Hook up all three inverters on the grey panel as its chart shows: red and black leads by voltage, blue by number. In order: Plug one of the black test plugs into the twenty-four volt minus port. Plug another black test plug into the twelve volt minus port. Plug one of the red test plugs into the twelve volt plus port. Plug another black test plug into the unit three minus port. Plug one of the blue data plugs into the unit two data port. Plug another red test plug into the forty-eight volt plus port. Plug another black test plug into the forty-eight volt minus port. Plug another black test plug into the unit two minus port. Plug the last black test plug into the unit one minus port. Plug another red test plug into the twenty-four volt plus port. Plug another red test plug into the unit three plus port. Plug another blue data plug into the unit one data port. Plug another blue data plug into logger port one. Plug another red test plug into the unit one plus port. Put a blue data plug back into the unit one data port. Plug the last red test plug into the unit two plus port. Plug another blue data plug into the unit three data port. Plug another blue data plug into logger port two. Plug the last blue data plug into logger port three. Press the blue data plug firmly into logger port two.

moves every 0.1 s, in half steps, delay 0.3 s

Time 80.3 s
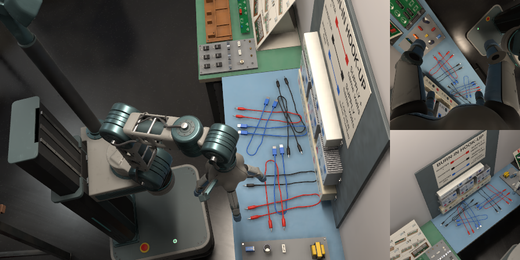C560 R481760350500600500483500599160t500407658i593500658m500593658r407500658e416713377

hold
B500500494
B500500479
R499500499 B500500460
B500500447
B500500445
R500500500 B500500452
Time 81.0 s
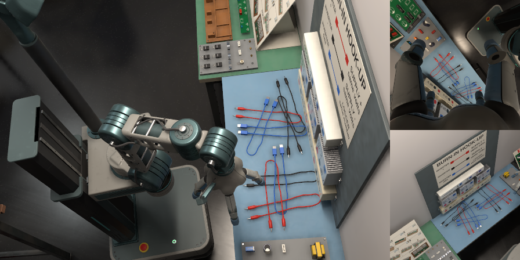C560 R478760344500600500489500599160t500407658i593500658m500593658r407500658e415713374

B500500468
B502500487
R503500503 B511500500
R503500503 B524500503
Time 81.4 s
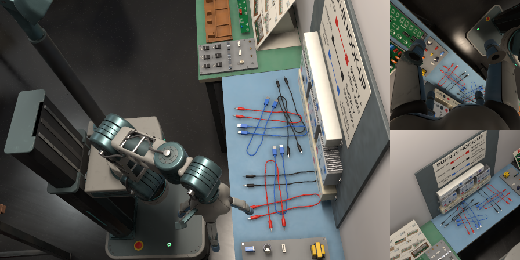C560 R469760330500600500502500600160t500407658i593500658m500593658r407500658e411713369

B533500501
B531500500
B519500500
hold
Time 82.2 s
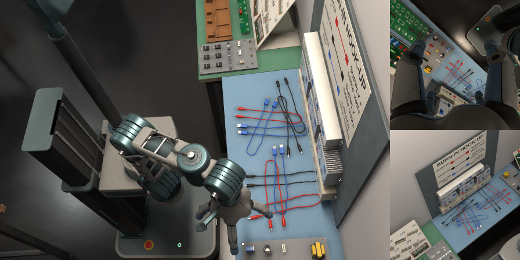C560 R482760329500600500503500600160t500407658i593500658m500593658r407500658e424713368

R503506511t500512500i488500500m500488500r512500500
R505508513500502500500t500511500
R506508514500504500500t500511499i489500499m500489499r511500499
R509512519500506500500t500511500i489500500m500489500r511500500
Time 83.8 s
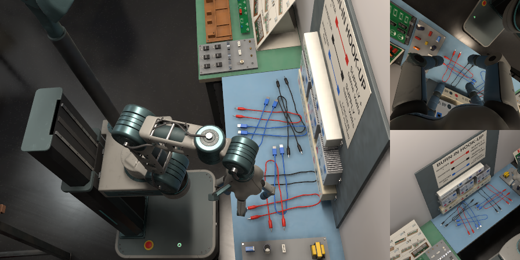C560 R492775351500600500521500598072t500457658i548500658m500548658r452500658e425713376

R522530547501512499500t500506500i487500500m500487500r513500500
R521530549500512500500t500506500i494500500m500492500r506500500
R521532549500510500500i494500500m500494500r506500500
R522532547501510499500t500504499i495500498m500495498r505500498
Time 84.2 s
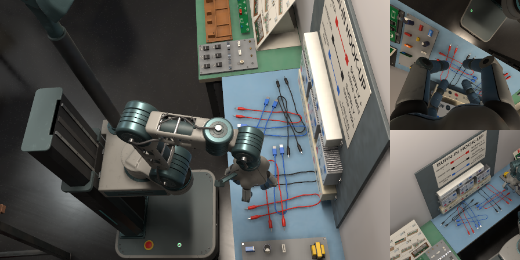C560 R497781361500600500529500596043t500471658i533500658m500533658r467500658e427713379

R521532546501512499500t500509496i485500494m500486494r515500494
R521530546500512500500t500499500i498500500m500498500r502500500
R522530547500510500500t500498501
R522530547501510499500
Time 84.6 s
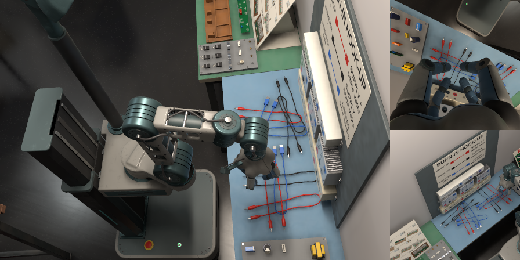C560 R501788371500600500537500593029t500476657i525500656m500525656r475500656e431713381

R521530546504512498500
R522530544506512500500
R522530544507510501500
R522530547508510500500
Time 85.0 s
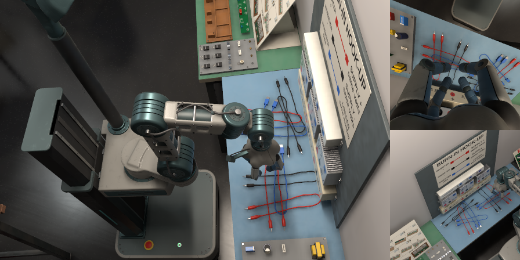C560 R506794381500600501545499590032t500475657i525500657m500525657r475500657e436713384

R521530546510512498500
R521530546511512499500
R522530544513512501500
R522528544516510501500
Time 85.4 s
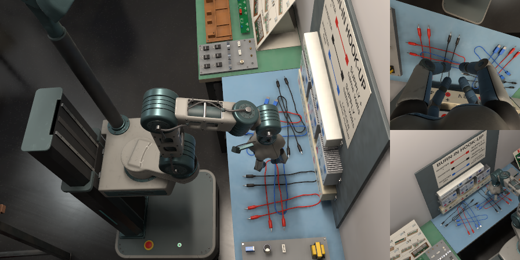C560 R510800389500600505551495586032t500475657i526500658m500525658r474500658e441713386

R520528543517510499500
R522528541517512499500
R520530543517512499500
R522530541518510501500
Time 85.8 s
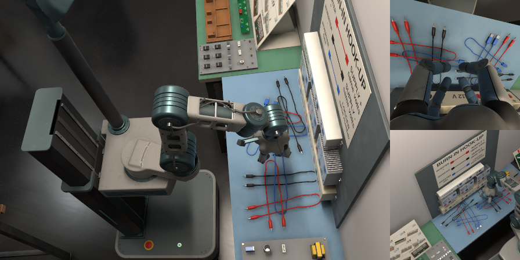C560 R515807400500599516559487580032t500475657i526500658m500526658r474500658e450713388

R522528541517510502500
R522528539517510502500
R520526537517510502500
R517524535516508501500
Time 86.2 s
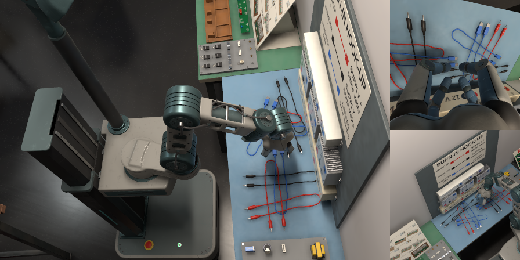C560 R520813409501596528565478573032t500475657i526500658m500526658r474500658e458715388

R516522530513508501500
R514520526511508502500
R514516523511506502500
R509514519510504501500
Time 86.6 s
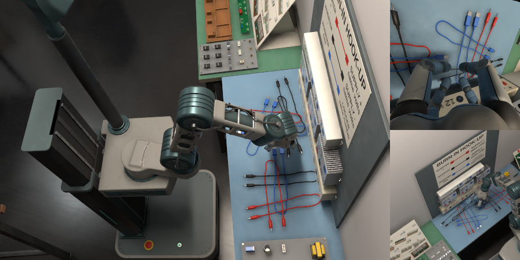C560 R523818417501593538570472566032t500475657i526500658m500526658r474500658e466718388

R506510517506504500500
R505508513504504501500
R505506510504502501500
R503504506
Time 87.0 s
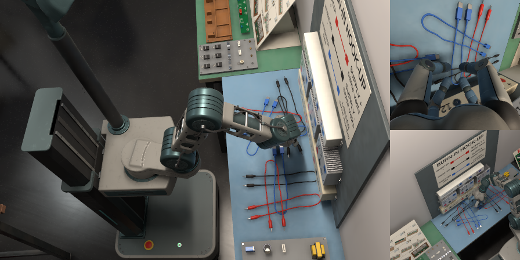C560 R526821421502590543573469562032t500475657i526500658m500526658r474500658e470720388

R501502501
hold
hold
hold
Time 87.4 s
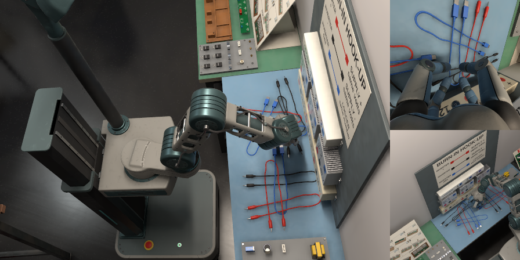C560 R526822423501589545573468560032t500475657i526500658m500526658r474500658e472720388

R514522502503504500500t500501500i499500500m500499500r501500500
R529544504504508498500t500505498i492500497m500492497r508500497
R536562503504510498500t500503500i496500500m500497500r504500500
R530564503501510499500t500509496i486500494m500486494r514500494
R520554502t500500501i501500501m500501501r499500501
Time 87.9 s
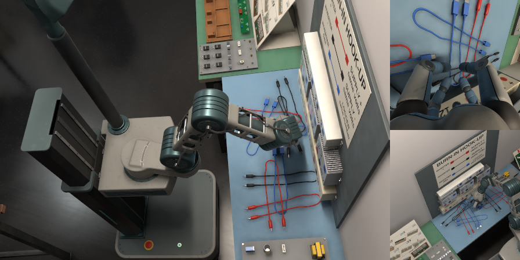C560 R529827423503589546575467558029t500476657i524500657m500524657r476500657e476723388

R507540501t500506498i490500496m500490496r510500496
R500522500t500496502i506500503m500506503r494500503
hold
R501504501500502500500t500493503
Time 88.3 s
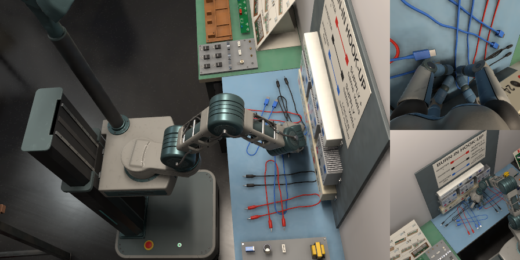C560 R534838424505588547577467554017t500481656i517500655m500517655r483500655e484729388

Rt500493504r493500503
Rt500492504r492500503
Rt500491504r492500503
Rt500491504r492500503
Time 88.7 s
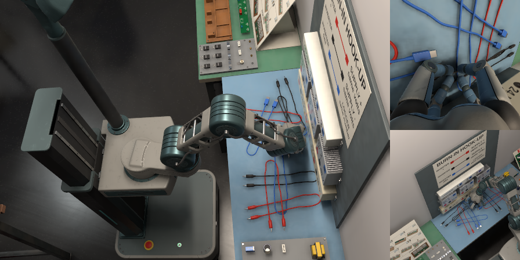C560 R534838424506588547577466554020t500482655i521500657m500521657r483500655e484729388

Rt500490504r491500503
Rt500489504r491500504
Rt500500502i495500500m500495500r500500502
R496510499t500502501r501500501
R494512497r502500501
R497514500t500503501i495500500m500495500r502500501
Rt500502501i495500500m500495500r502500501
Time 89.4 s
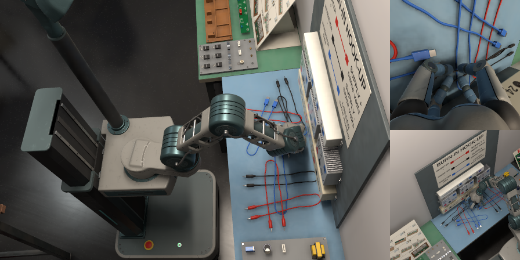C560 R534838424506588547577466554019t500482657i520500657m500520657r481500656e484729388

R499510501t500502502i495500500m500495500r501500502
Rt500502501i495500500m500495500r501500502
Rt500501501i495500500m500495500r502500501
Rt500498501i494500500m500495500r503500501
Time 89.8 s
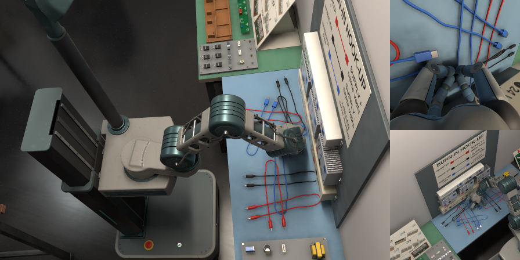C560 R534838423506588547577466554008t500488656i514500657m500514657r486500656e484729387

Rt500498500i493500499m500494499r504500500
R499510504i492500499m500493499r499500500
R497504503i491500498m500492498
R494496503i491500498m500491498
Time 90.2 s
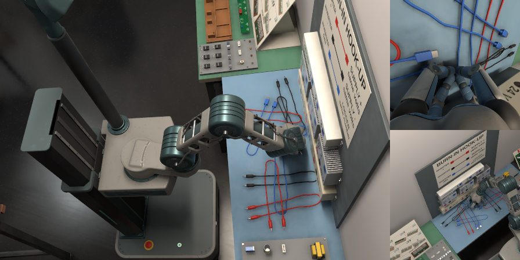C560 R534838423506588547577466554004t500488657i512500659m500511659r488500657e484729387

R490488502t500504498i486500492m500487493r508500496
R489478501t500517490i468500478m500469479r527500484
R487468499t500522486i461500469m500462470r534500476
R489474501t500516491i469500478m500470479r525500484
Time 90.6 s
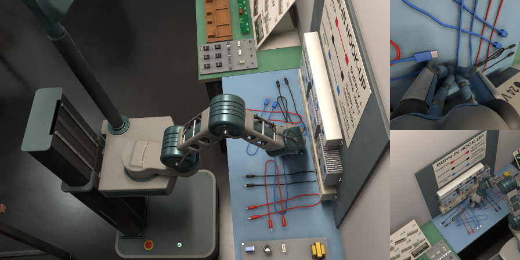C560 R533838423506588547577467554005t500486657i510500661m500510660r486500657e483728388

R493486499t500512493i473500482m500474483r520500488
hold
R500500500
hold
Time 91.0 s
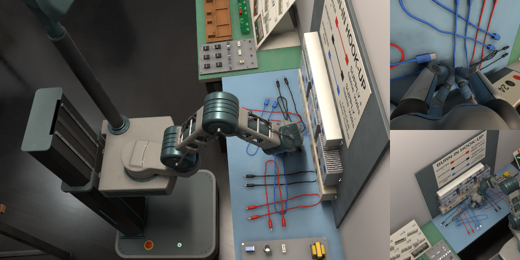C560 R531833424506588547577466554001t500489656i509500660m500509659r489500656e479725388

hold
hold
hold
R490498499500504500500
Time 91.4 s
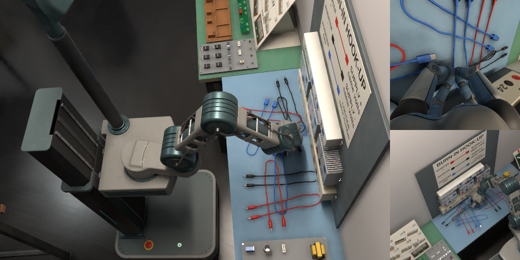C560 R531832423506588547577467554001t500489656i509500660m500509659r489500656e479725388

R477498498500512500500
R460496499500520500500
R449496500500526500500
R449502500500526500500
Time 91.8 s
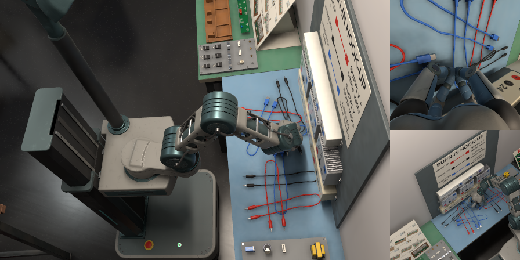C560 R529832423506588547579467552001t500489656i509500660m500509659r489500656e477723388

R456512498499522501500
R467524497499516501500
R477530498500512500500
R483526498500508500500
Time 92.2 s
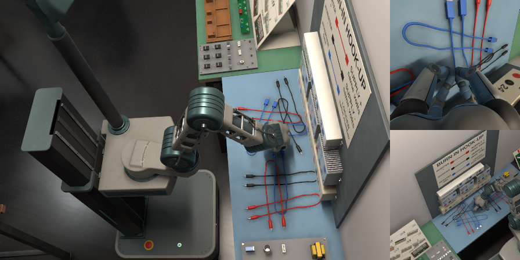C560 R520832423515588545586466537001t500489656i509500660m500509659r489500656e468718389

R487518499500506500500i474500482m500475483
Rt500506496i483500488m500484488r513500492
Rt500495500i501500495m500501495r498500498
R500500500t500488501i514500498m500514498r488500501
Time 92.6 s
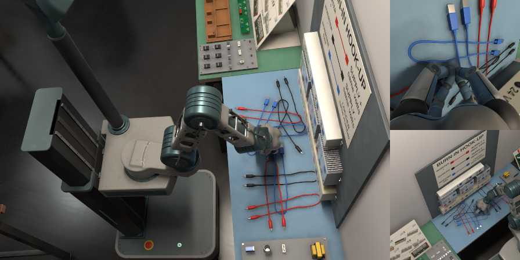C560 R515838423518588544589467530001t500489656i509500660m500509659r489500656e469719389

Rt500486502i515500499m500514500r486500502
Rt500489502m500512501r488500502
Rt500490503r490500502
Rr491500502
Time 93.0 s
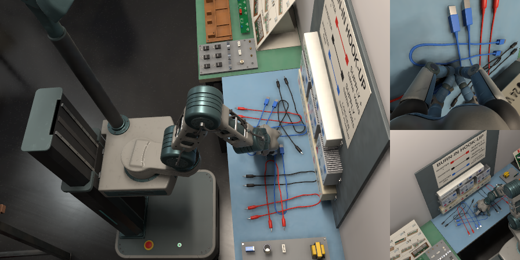C560 R515838423519588543589466529013t500483655i515500657m500515657r484500656e469719389

R499502499t500491503
R499494499r492500503
R499482499t500498502i497500500m500497500r499500502
R499460499t500510496i484500493m500483493r515500494
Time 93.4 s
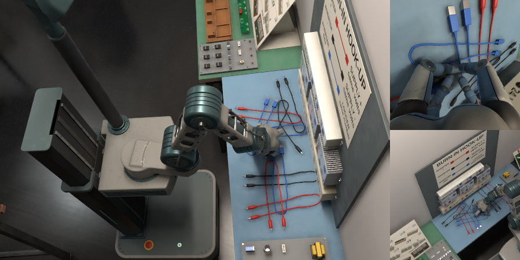C560 R515838423519588543589466530027t500478656i525500657m500524658r478500656e468719390

R500446500500502500500t500521490i473500485m500472485r529500485
R504460501499510499500t500527485i464500476m500464475r538500475
R510484501498518496500t500498504i505500505m500504505r496500505
R513498501498524493500m500507506
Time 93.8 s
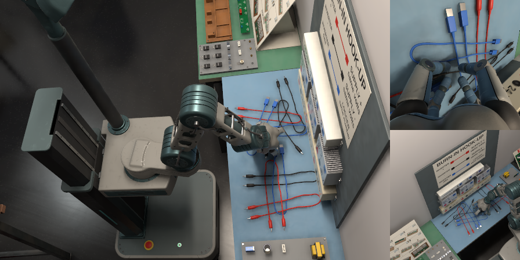C560 R515832423519588543589466529017t500480656i517500655m500516655r481500656e461716390

R511500499498524493500t500495505i506500506m500505505r494500506
R510500501498524493500t500502501i500500502m500500502r500500502e485496502
R511500499500524494500t500505500i497500501m500497501r504500500e486498482
R510498498501524493500i496500500m500496500r505500500e486500477
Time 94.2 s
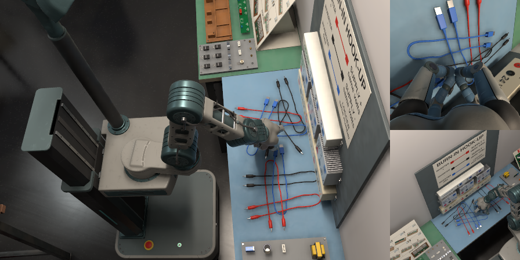C560 R517828423526588540591464520009t500484656i513500655m500513655r486500655e457715392

R513498501501528490500t500504500i496500500m500495500r505500500e486500479
R514500502502534486500t500505500i495500500m500495500r505500500e489502485
R517498499505540483500t500505500i495500500m500495500r506500500e491504495
R517498499508544480500t500506499i494500499m500494499r506500499e496506510
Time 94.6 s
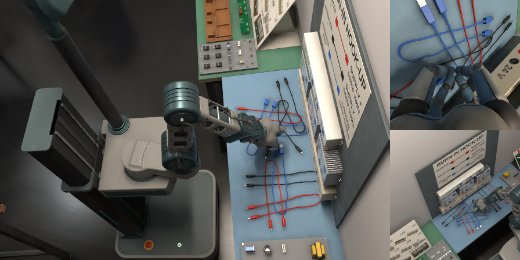C560 R520828422538586533591459501006t500487657i513500657m500512658r487500658e454714390

R521500500512550475500t500505497i492500496m500492496r508500496e506512529
R527500500517558469500t500506497i491500496m500491496r509500496e514522559
R527498500522558464500t500506497e518536590
R526496502525552461500
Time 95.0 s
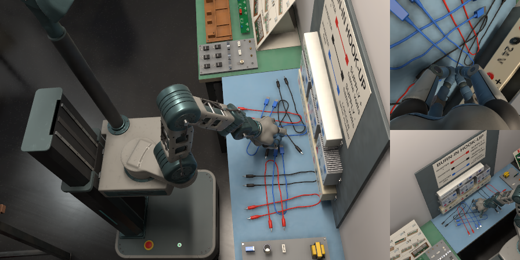C560 R524828422557579522582449473002t500489659i512500659m500511659r488500659e453716391

R519496503523540466500
R513498504517526475500
R507500498508514485500i492500496r508500496
R503500497503506494500t500505497
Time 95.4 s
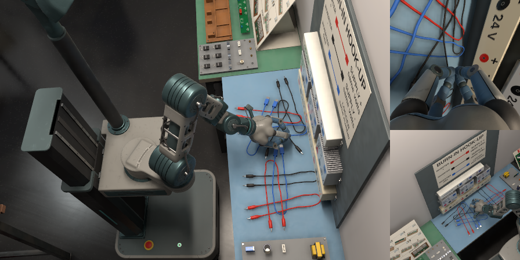C560 R530827421579560507551440438002t500490658i511500659m500510659r489500659e457724411

Ri493500496e482512475
Re482508473
Rm500492496r507500496e483510471
Re483508471
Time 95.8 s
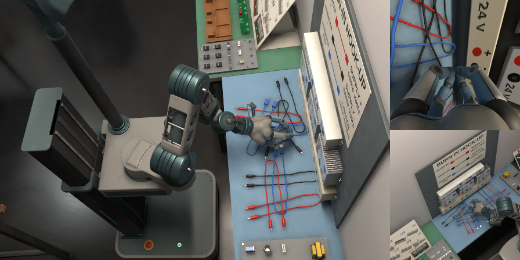C560 R531827422585553503540440430002t500490658i511500659m500510659r489500659e457728416

hold
Rm500493496
R500502503500500500500
Rt500504498r507500496
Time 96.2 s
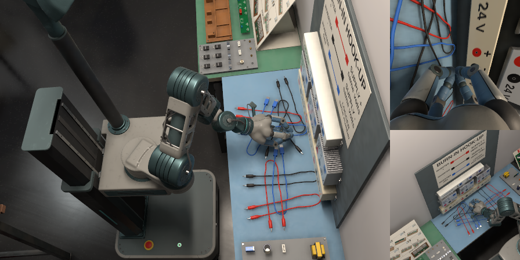C560 R531826421585553503539440430002t500490658i511500659m500510659r489500659e455729413

hold
R506504500499500507500i494500496
R521512500498502526500e512474446
R537520501498502544500e523470424
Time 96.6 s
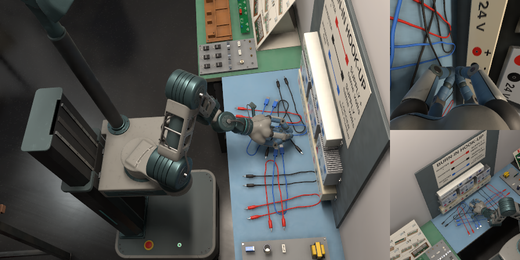C560 R531827421585553503539440430002t500489658i511500659m500510659r489500659e455729413

R545526504498500555500r506500497
R543528509501496552500m500494496
R530526506502496534500
R514522499502498515500
